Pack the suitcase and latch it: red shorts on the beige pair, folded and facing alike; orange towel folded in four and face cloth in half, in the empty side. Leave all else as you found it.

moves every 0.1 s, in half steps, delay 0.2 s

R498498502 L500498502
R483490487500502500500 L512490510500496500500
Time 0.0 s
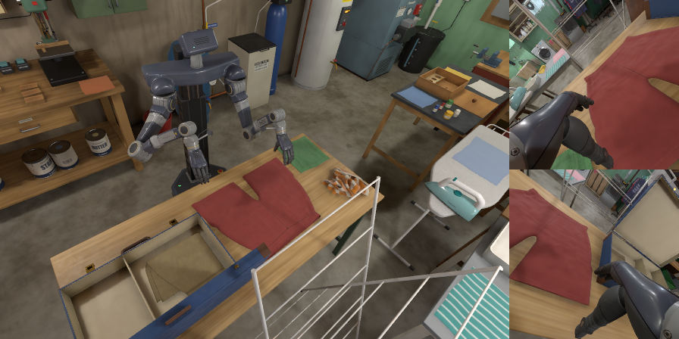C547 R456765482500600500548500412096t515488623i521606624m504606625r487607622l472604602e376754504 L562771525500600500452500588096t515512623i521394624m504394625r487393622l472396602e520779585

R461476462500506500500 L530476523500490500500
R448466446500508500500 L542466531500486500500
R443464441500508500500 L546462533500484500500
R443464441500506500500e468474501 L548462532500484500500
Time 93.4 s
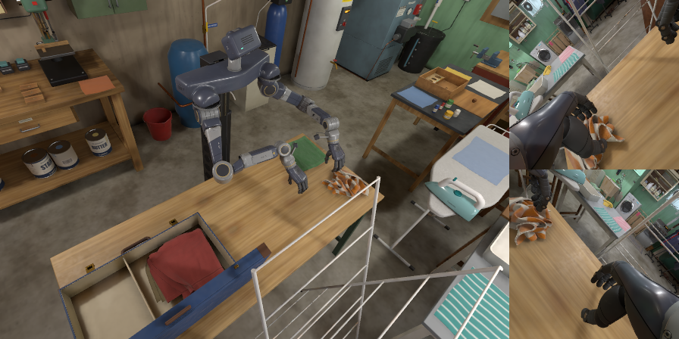C547 R581768473500600500583500444052t515513625i521580626m504580626r487581622l472582609e487731456 L633768511500600500456500590052t515487624i521420625m504420625r487420621l473417609e603735609

B503552509
B503547507
B502542507
B502537506
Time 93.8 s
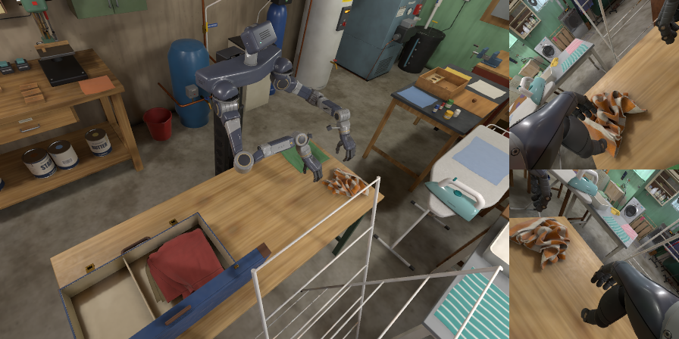C547 R600768491500600500585500447052t515513625i521580626m504580626r487581622l472582609e509731473 L651768530500600500453500588052t515487624i521420625m504420625r487420621l473417609e620735629

B502531505
B502525504
L496498499 B501518503
B500512502
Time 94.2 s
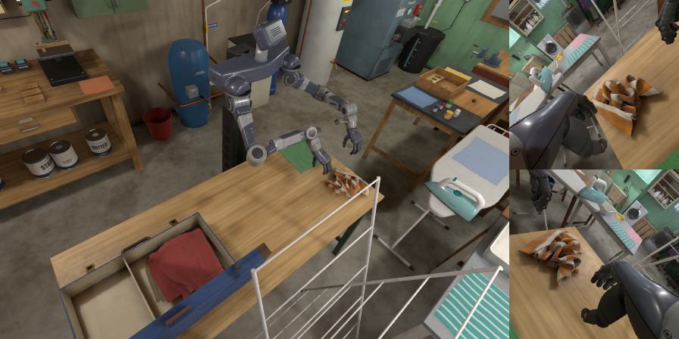C547 R615768504500600500586500448052t515513625i521580626m504580626r487581622l472582609e523731484 L665768545500600500452500588052t515487624i521420625m504420625r487420621l473417609e632734642

hold
hold
hold
hold
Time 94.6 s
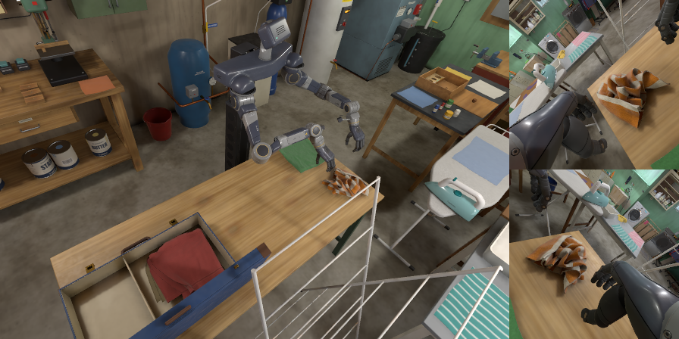C547 R621768510500600500586500449052t515513625i521580626m504580626r487581622l472582609e528731488 L671768551500600500451500587052t515487624i521420625m504420625r487420621l473417609e635734647

hold
hold
hold
hold
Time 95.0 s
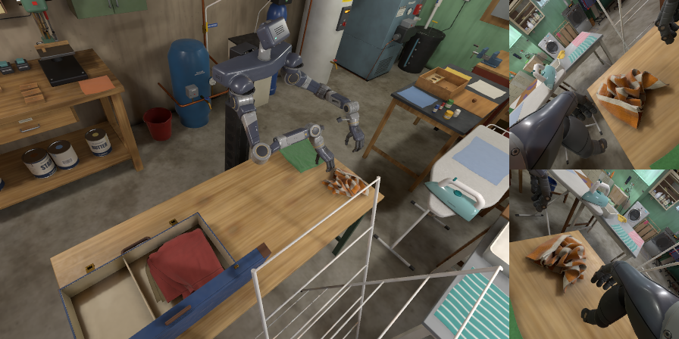C547 R620768510500600500586500449052t515513625i521580626m504580626r487581622l472582609e528731488 L671768551500600500451500587052t515487624i521420625m504420625r487420621l473417609e635735647

hold
B501500497
B506499485
B513497468
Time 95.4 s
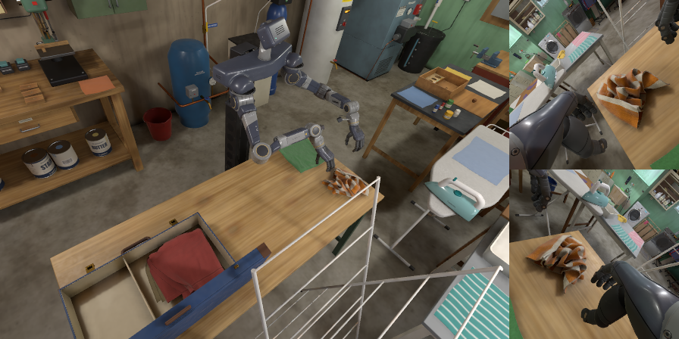C547 R621768510500600500586500449052t515513625i521580626m504580626r487581622l472582609e528731488 L671768551500600500451500587052t515487624i521420625m504420625r487420621l473417609e635735647

B520494452
B524493442
B525493440
B522494447
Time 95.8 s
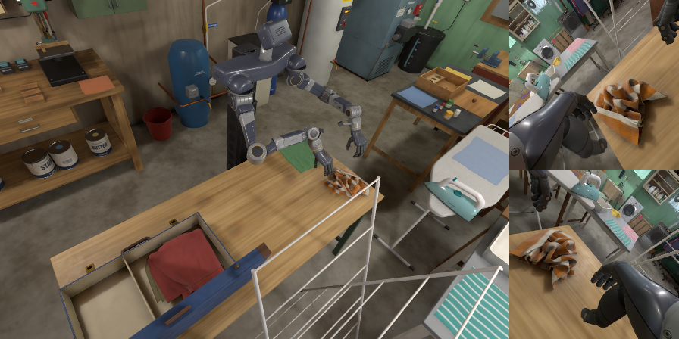C547 R615768498500600500581500442052t515513625i521580626m504580626r487581622l472582609e521731484 L669768535500600500459500591052t515487624i521420625m504420625r487420621l473417609e641735632

B516496460
B508498478
hold
hold
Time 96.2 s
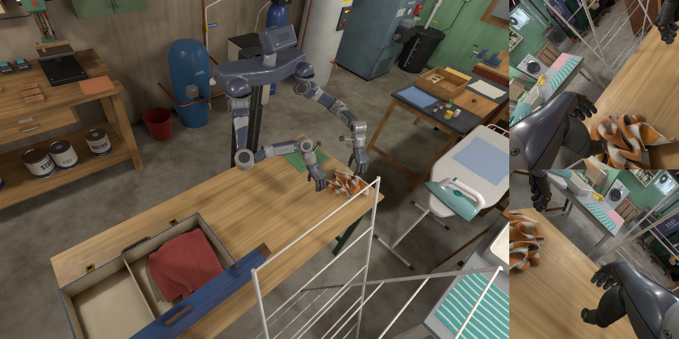C547 R602769474500600501571500429052t515513625i521580626m504580626r487581622l472582609e507731477 L661769502500600501474499597052t515487624i521420625m504420625r487420621l473417609e650734604

hold
hold
hold
hold
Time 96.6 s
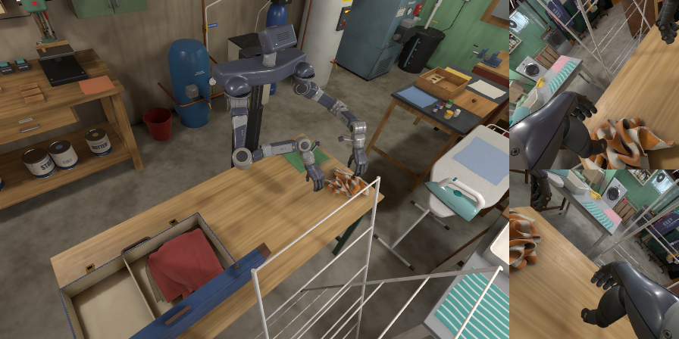C547 R601768475500600500570500429052t515513625i521580626m504580626r487581622l472582609e505731477 L660768502500600500475500597052t515487624i521420625m504420625r487420621l473417609e650735603

hold
hold
hold
hold
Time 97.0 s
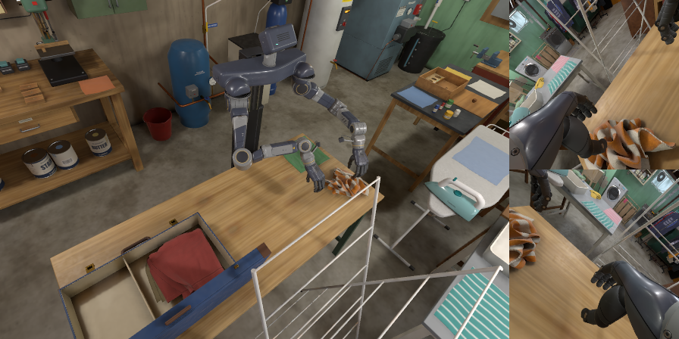C547 R601768474500600500570500429052t515513625i521580626m504580626r487581622l472582609e506731477 L660768501500600500475500597052t515487624i521420625m504420625r487420621l473417609e650735603

R513502502500492500500 L522508496500496500500t500495500i500505500m500505500r500505500l500505500
R527506505500482500500 L545518492500492500500
R534508506500478500500 L554522493500492500500t500495500m500505500r500505500l500505500
R534506506500478500500 L554522493500492500500t500496500i500504500m500505500r500505500l500505500
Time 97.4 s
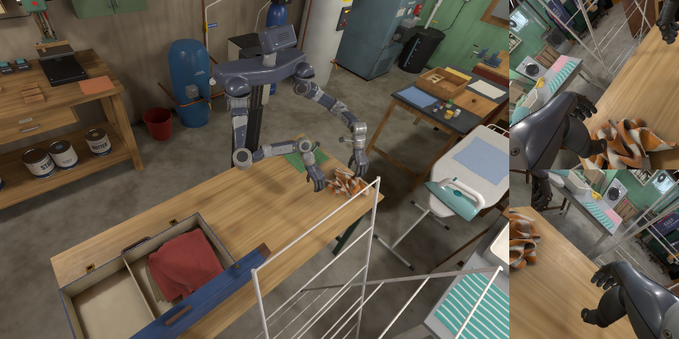C547 R601768474500600500571500429052t515513625i521580626m504580626r487581622l472582609e506731477 L660769501500600500475500597052t515487624i521420625m504420625r487420621l473417609e650735602

R532506507500478500500 L554520493500490498500t500496500i500504500m500504500l500505500
R529506505500480498500 L552520493500490498500t500496500i500504500
R529506505500480498500 L552520493500492498500t500493499i500503500m500502500
R532506507500480500500 L551520491500492500500t500498500m500501500r500501500
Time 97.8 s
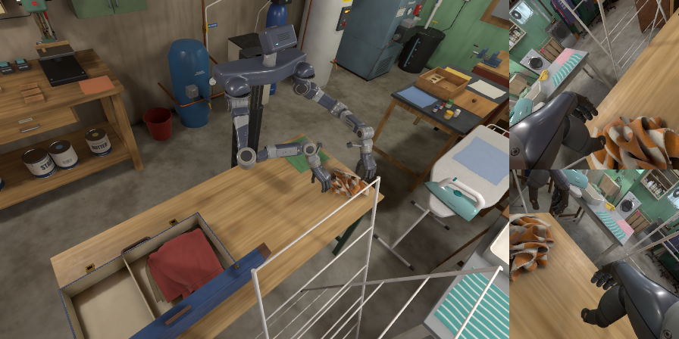C547 R610770476499600500582501443052t515513625i521580626m504580626r487581622l472582609e511730477 L674774499499600501467499594038t515480625i521427625m504428625r487427621l473425609e650734599

R532506507500480500500e525488502 L554520493498490500500t500494499i500503500m500502500e506488475
R531506505500478498500e520488501 L554520493498490498500t500502500i500500501m500499500
R531506505500478498500 L554520493500492498500i500499500m500499500
R530506507500482500500 L545520492500492498500m500499500
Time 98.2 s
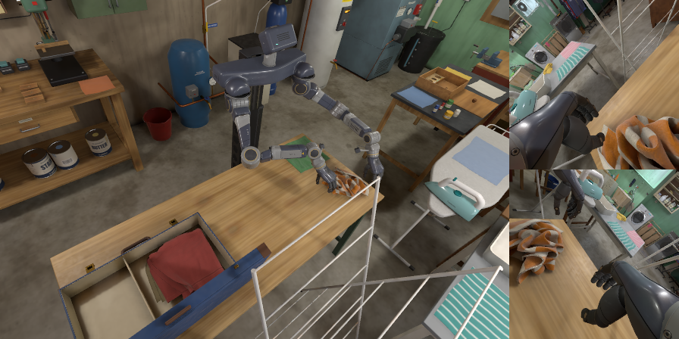C547 R617772477499600500590501457052t515513625i521580626m504580626r487581622l472582609e516729478 L686779497499600500461499592031t515475624i521430625m504430625r487428621l473427609e651733594

R517502503500488500500 L528510495
hold
R496498501500500498500
L494498503
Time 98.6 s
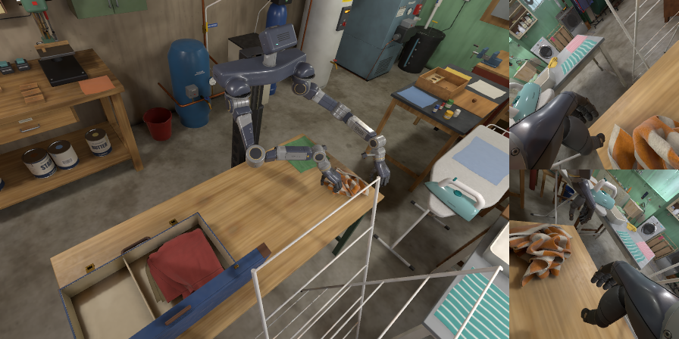C547 R624774478499600500595501469052t515513625i521580626m504580626r487581622l472582609e520727478 L696784495500600500456500590033t515477624i521429625m504429625r487429621l473427609e651732589

hold
hold
L496518501500506500500t500505500i500496500m500495500r500495500l500495500
L492536499500510500500
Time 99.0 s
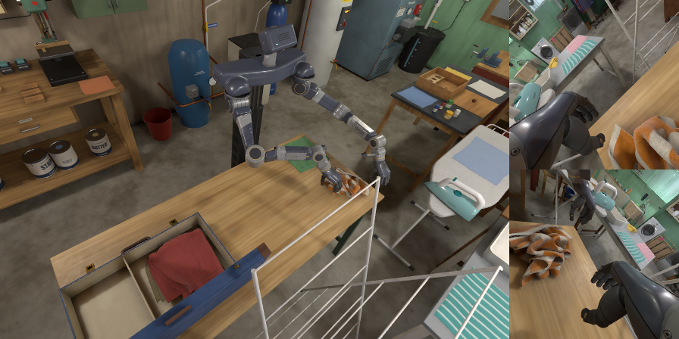C547 R624773477500600500595500470052t515513625i521580626m504580626r487581622l472582609e520727478 L696784495500600500456500590034t515477624i521429625m504429625r487429621l473427609e651732589

L489542498500512500500m500496500
L487542498500514500500
L488542500500514500500
L490540500500512500500
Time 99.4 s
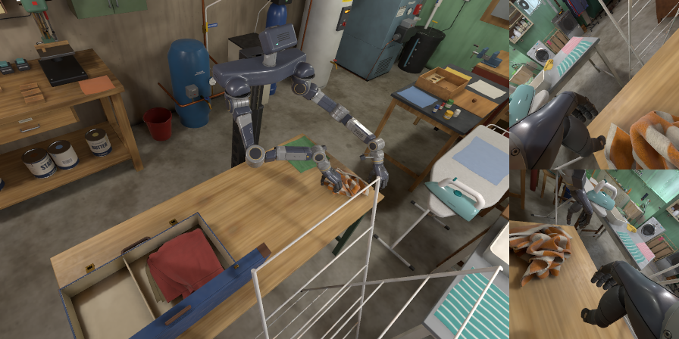C547 R624774477500600500595500470052t515513625i521580626m504580626r487581622l472582609e520727478 L696790495500600500462500592042t515482624i521425625m504424625r487424621l473422609e649734588

L494532499500508498500
L496524501
L496522503500500500500
L496520503
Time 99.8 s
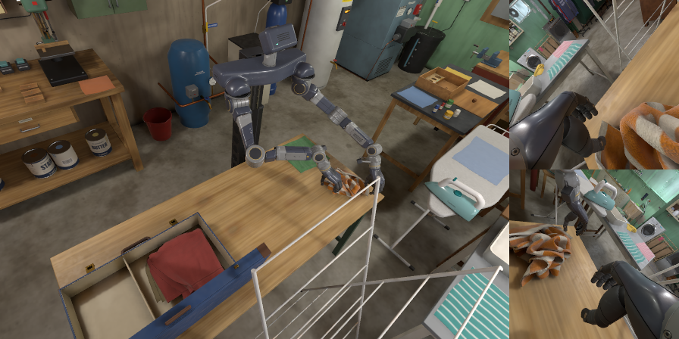C547 R624774477500600500595500470052t515513625i521580626m504580626r487581622l472582609e520727478 L694799495500600500470500595043t515482624i521425625m504424625r487424621l473422609e647737585

L496518501
L498520500
L498520500
L496518501
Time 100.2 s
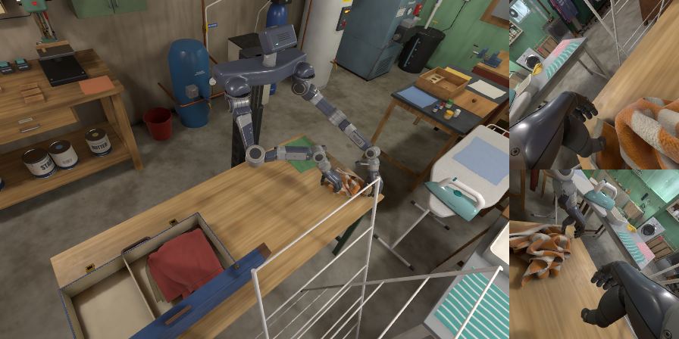C547 R624774477500600500595500470052t515513625i521580626m504580626r487581622l472582609e520727478 L694804495500600500470500595043t515482624i521425625m504424625r487424621l473422609e646739584

L496510503
L496502503
hold
Lt501500501
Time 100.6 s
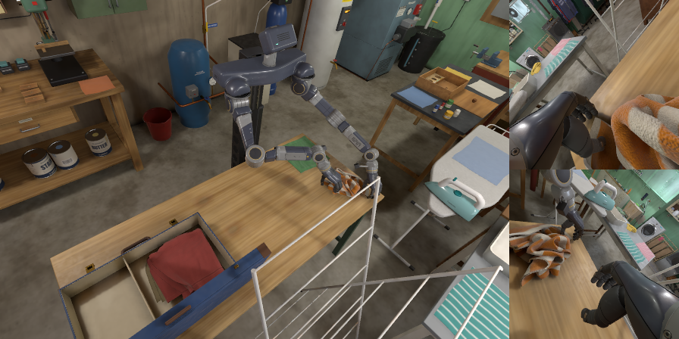C547 R624774477500600500595500470052t515513625i521580626m504580626r487581622l472582609e520727478 L694808494500600500470500595043t515482624i521425625m504424625r487424621l473422609e644740582

Lt501496501i500503500m500504500r500504500l500504500
Li500504500m500505500r500505500l500505500
Lt500495500i500504500m500505500l500505500
Lt500494499i500504500m500505500r500505500l500505500
Lt500494499i500504500m500505500r500505500l500505500
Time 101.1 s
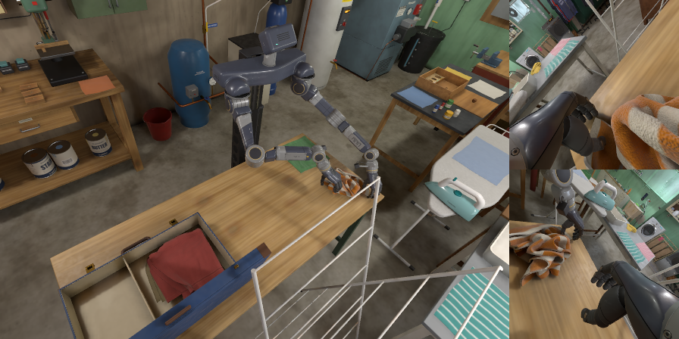C547 R624774477500600500595500470052t515513625i521580626m504580626r487581622l472582609e520727478 L694808495500600500470500595040t515481625i521427625m504427625r487427621l472425609e645739582

Li500504500m500505500r500505500l500505500
Lt501495500i500504500m500505500r500505500l500505500
Li500504500m500505500r500505500l500505500
Lt501496500i500504500m500505500r500505500l500505500
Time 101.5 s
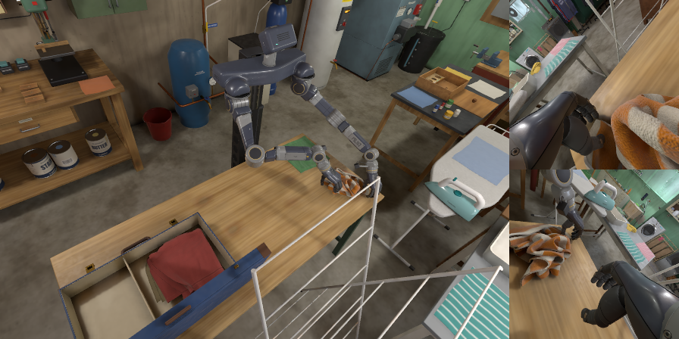C547 R624774477500600500595500470052t515513625i521580626m504580626r487581622l472582609e520727478 L694808495500600500470500595030t514478624i521432625m504433625r487433621l472431609e645739582

Lt500495500i500504500m500505500r500505500l500505500
Lt500494500i500504500m500505500r500505500l500505500
Li500504500m500505500r500505500l500505500
Lt501493500i500504500m500505500r500505500l500505500
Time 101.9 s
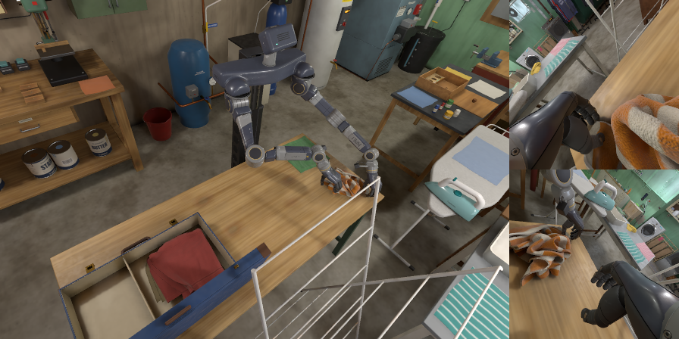C547 R624774477500600500595500470052t515513625i521580626m504580626r487581622l472582609e520727478 L694808495500600500470500595023t515475624i521437625m504439625r487439621l472437609e645739582

Lt501493500i500504500m500505500r500505500l500505500
Lt501493500i500505500m500505500r500505500l500505500
Lt500492499i500505500m500506499r500505500l501506500
Lt500492499i500505500m500506500r500505500l501506500
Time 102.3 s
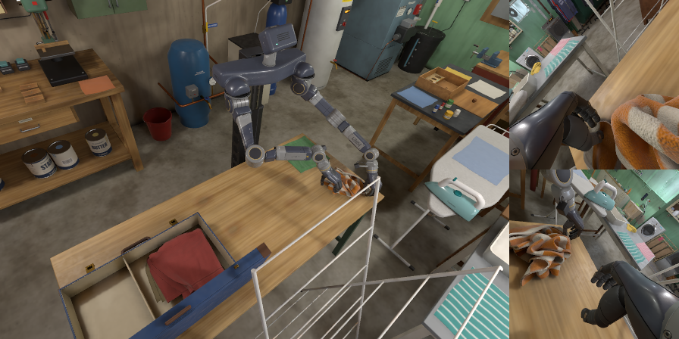C547 R624774477500600500595500470052t515513625i521580626m504580626r487581622l472582609e520727478 L694808495500600500470500595013t515471625i521441625m504445626r487445622l472443609e645739582

Lt500492499i500505500m500506500r500505500
Lt500497500i500505500
Li500506499
Lt501494498i500503499
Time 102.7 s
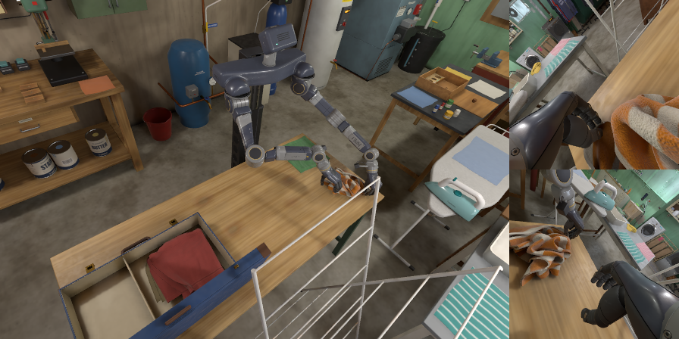C547 R624774477500600500595500470052t515513625i521580626m504580626r487581622l472582609e520727478 L694808495500600500470500595004t515466625i521446626m504450626r487450622l472449609e645739582

Lt502479493i499509496m501506496
Lt504465485i498516493m501510494
Lt506456477i498520489m501513492
Lm501512493
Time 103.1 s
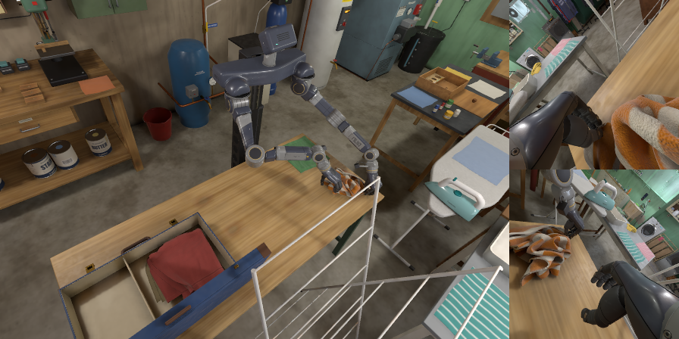C547 R624774477500600500595500470052t515513625i521580626m504580626r487581622l472582609e520727478 L694808494500600500470500595001t515467625i521451625m504452626r487453622l473451609e645739582

hold
Lt506458478i498522489
hold
hold
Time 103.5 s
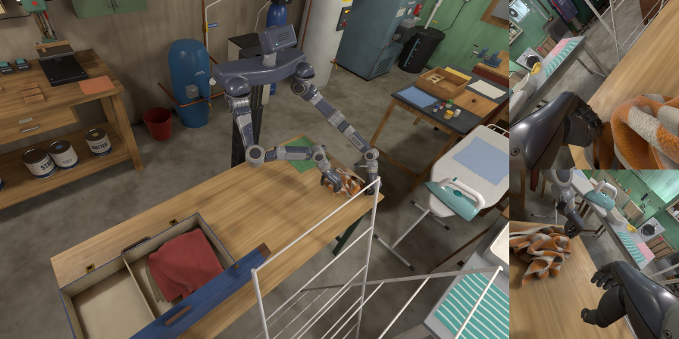C547 R624774477500600500595500470052t515513625i521580626m504580626r487581622l472582609e520727478 L694808495500600500470500595000t515464625i521449626m505452626r487453622l473451609e644740582

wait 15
L495484505e508492509
L493466507
L495454507
L495450509
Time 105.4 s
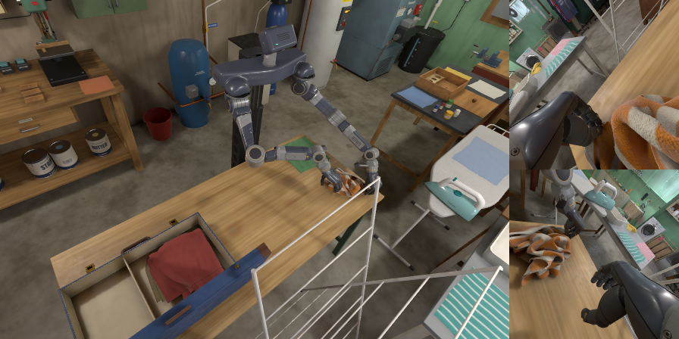C547 R624774477500600500595500470052t515513625i521580626m504580626r487581622l472582609e520727478 L694806495500600500470500595000t515463625i521448626m505451626r487453622l473451609e645739583

L495450509
L495452507
L495452507
L495456507
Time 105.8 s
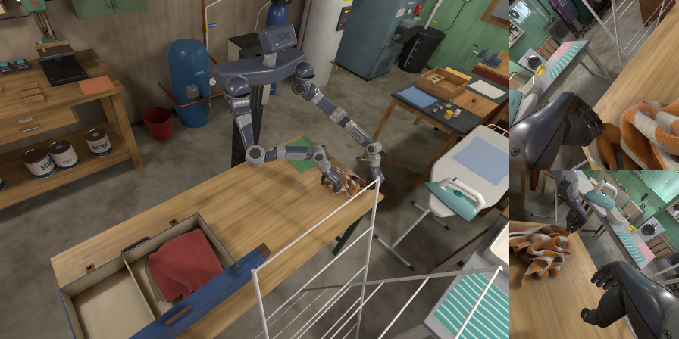C547 R624773477500600500595500470052t515513625i521580626m504580626r487581622l472582609e520727478 L694796497500600500470500595000t515463625i521448626m505451626r487453622l473451609e648737588

L497472505
hold
L496498501
hold
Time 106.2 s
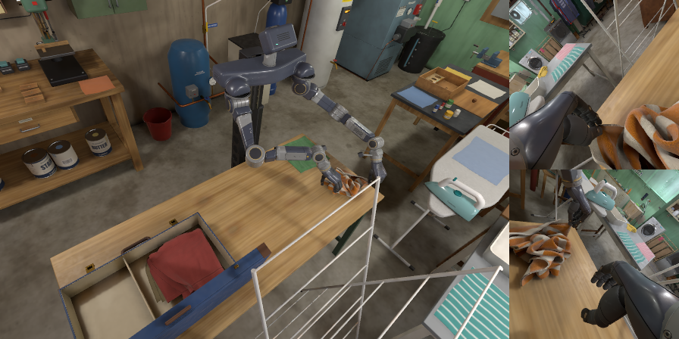C547 R624774477500600500595500470052t515513625i521580626m504580626r487581622l472582609e520727478 L693788498500600500470500595000t515463625i521448626m505451626r487453622l473451609e649735591

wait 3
L496498501
hold
hold
R489494506 L490476504e507488507
R479488510 L485454507
R475486508 L483446507
R475488508 L481448507
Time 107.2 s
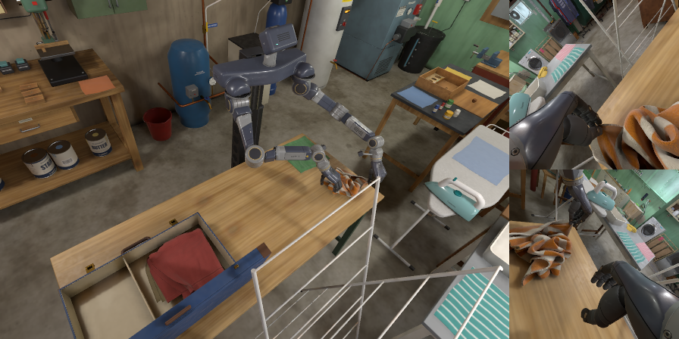C547 R623773478500600500595500470052t515513625i521580626m504580626r487581622l472582609e519727478 L693787498500600500470500595000t515463625i521448626m505451626r487453622l473451609e650734592

R475488508 L483448507
R477488510 L485450507
R477488508 L485450507
R477488510 L483448507e511478506
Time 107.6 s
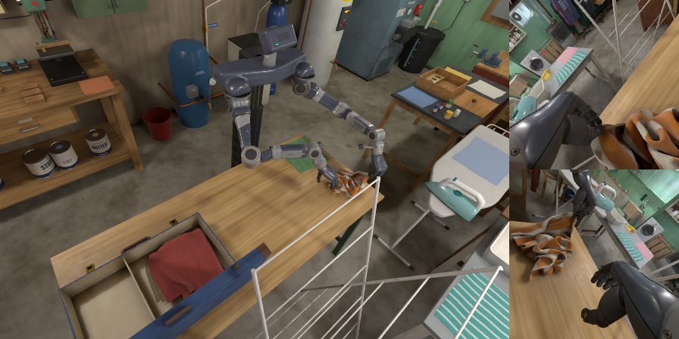C547 R618770480500600500595500470052t515513625i521580626m504580626r487581622l472582609e515728477 L689774499500600500470500595000t515463625i521448626m505451626r487453622l473451609e652732595

R477488508 L483448507e511476506
R477488508 L483448507e509478505
R477488510 L483448505e509480503
R477488510 L483450505e508480501
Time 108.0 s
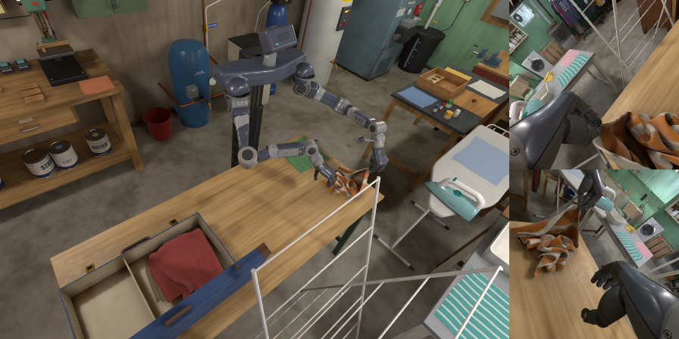C547 R613768482500600500595500470052t515513625i521580626m504580626r487581622l472582609e511728476 L686764501500600500470500595000t515463625i521448626m505451626r487453622l473451609e654728598

R479488508 L481450505e508478501
R481488507 L478450504
R481488509 L476450504
R481488507 L474450504
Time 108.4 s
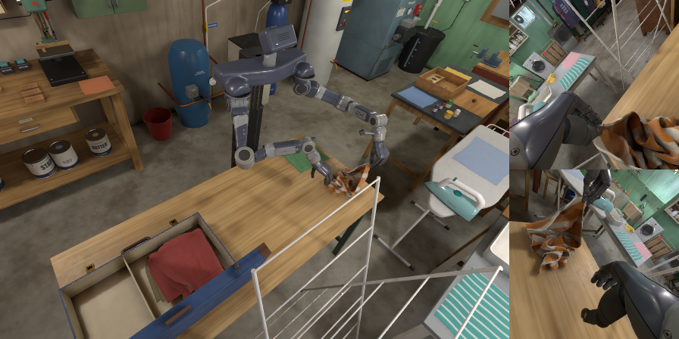C547 R609765483500600500595500470052t515513625i521580626m504580626r487581622l472582609e508728476 L683753502500600500470500595000t515463625i521448626m505451626r487453622l473451609e655723599

R483488507 L476450504
R483490509e491492495 L476452504
R483490507 L476450502
R481488507 L476450502
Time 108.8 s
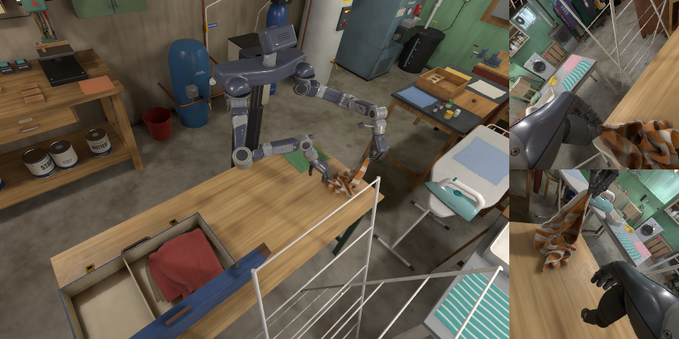C547 R606763485500600500595500470052t515513625i521580626m504580626r487581622l472582609e506728475 L678744502500600500470500595000t515463625i521448626m505451626r487453622l473451609e657719599

R481488507 L474450502e507470495
R483488509 L474450504e507468495
R483488509 L476450504e505474493
R481488509 L476450504e504474489
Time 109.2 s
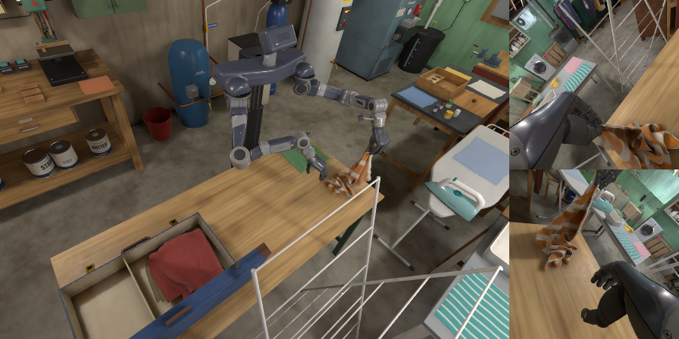C547 R602761487500600500595500470052t515513625i521580626m504580626r487581622l472582609e503727474 L673732503500600500470500595000t515463625i521448626m505451626r487453622l473451609e658714598

R481490507 L476452504e504470489
R483490507 L476450502
R483490509 L474450502
R483488509 L476450504
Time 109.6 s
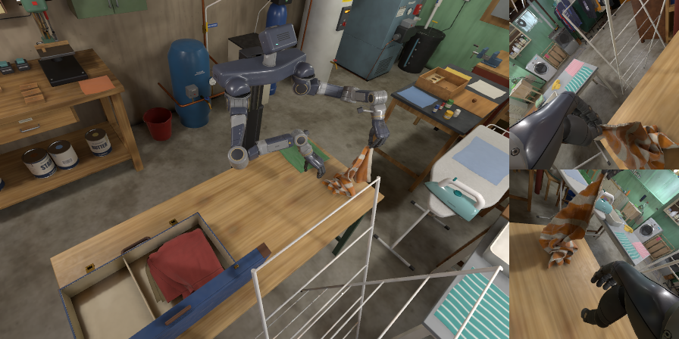C547 R599759488500600500595500470052t515513625i521580626m504580626r487581622l472582609e501727474 L668721504500600500470500595000t515463625i521448626m505451626r487453622l473451609e659707597

R483488507 L476450504
R483490507 L478454504
R487494506 L484472503
hold
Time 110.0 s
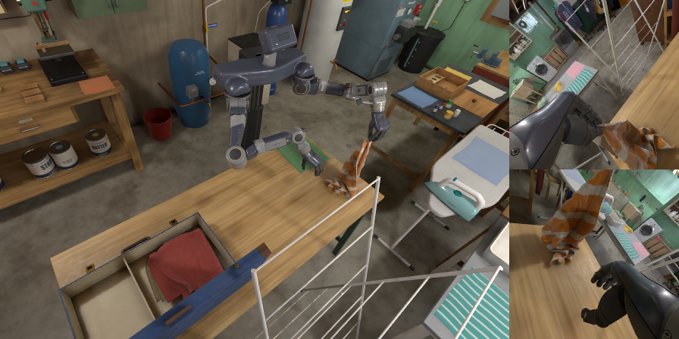C547 R596757490500600500595500470052t515513625i521580626m504580626r487581622l472582609e498726474 L664711504500600500470500595000t515463625i521448626m505451626r487453622l473451609e660701595

hold
hold
hold
hold
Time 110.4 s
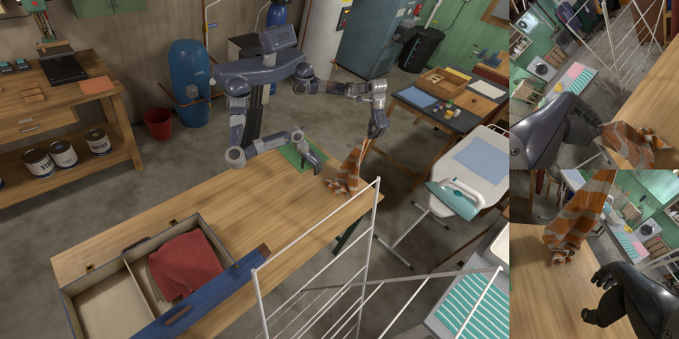C547 R595756490500600500595500470052t515513625i521580626m504580626r487581622l472582609e498726474 L663708504500600500470500595000t515463625i521448626m505451626r487453622l473451609e660699594

hold
hold
hold
hold
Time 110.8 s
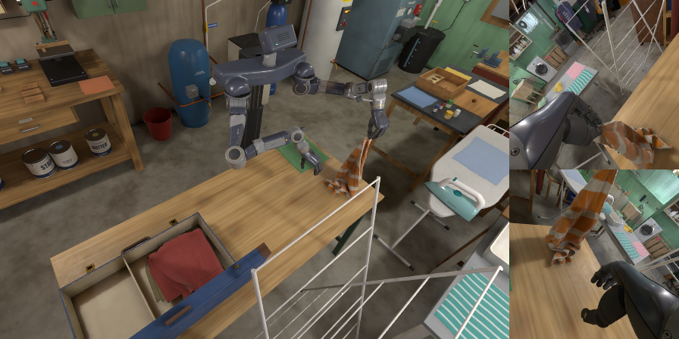C547 R595756490500600500595500470052t515513625i521580626m504580626r487581622l472582609e498726474 L663708504500600500470500595000t515463625i521448626m505451626r487453622l473451609e660699594

hold
hold
hold
hold
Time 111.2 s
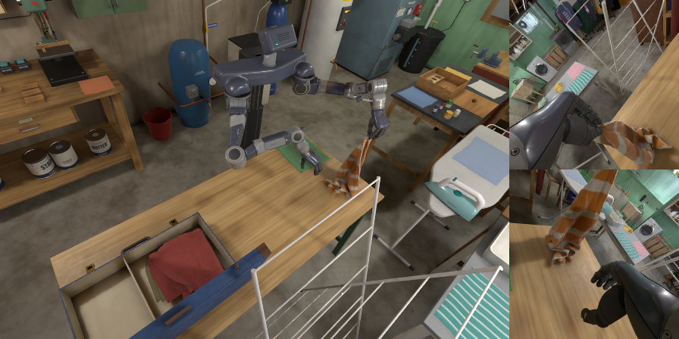C547 R595756490500600500595500470052t515513625i521580626m504580626r487581622l472582609e498726474 L663709504500600500470500595000t515463625i521448626m505451626r487453622l473451609e660699594

hold
hold
hold
hold
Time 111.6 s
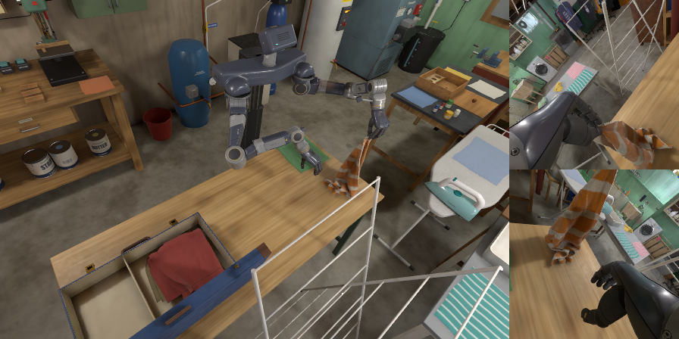C547 R595756490500600500595500470052t515513625i521580626m504580626r487581622l472582609e498726474 L663709504500600500470500595000t515463625i521448626m505451626r487453622l473451609e660699594

hold
hold
hold
hold
